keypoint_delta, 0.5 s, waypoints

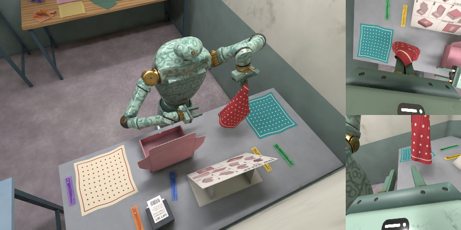R 171 1044 715, 90 20 39, 40 0 -92, 41. L 394 838 721, 27 92 -29, -93 17 -34, 2. Base. Camera 2039, 1 84 55, 100 -1 0

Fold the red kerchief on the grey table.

R501498500500504500500504500 L516496516477489466467499468 B500499500
